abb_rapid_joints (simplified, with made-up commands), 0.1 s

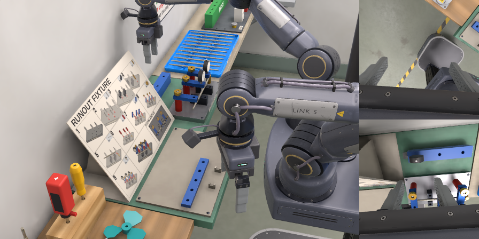R joints 14 54 40 50 -51 91 18, 624 -243 1013, -1 0 -100, -3 -100 0, 53. L joints -23 -31 -33 111 -36 93 16, 210 415 1110, 0 0 -100, 42 -91 0, 110. Torso joints 517. Base. Camera 102 1078 1775, 25 -76 -59, -96 -28 -4
T_ROB_R: MoveAbsJ [13.9,53.5,40.1,50.0,-50.5,90.8,18.2], v10, fine, tool0;
T_ROB_R: g_MoveTo 52.8;
T_ROB_L: MoveAbsJ [-23.3,-31.0,-32.7,110.5,-36.3,93.2,16.2], v10, fine, tool0;
T_ROB_L: g_MoveTo 110.0;
Set_torso [517.0];
Set_base [0.0,0.0,0.0];

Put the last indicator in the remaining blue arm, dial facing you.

T_ROB_R: MoveAbsJ [11.7,56.8,39.0,44.9,-51.4,91.0,16.9], v300, fine, tool0;
T_ROB_L: MoveAbsJ [-23.3,-31.0,-32.7,110.5,-36.2,93.2,16.2], v10, fine, tool0;
Set_base [0.1,-0.1,0.0];
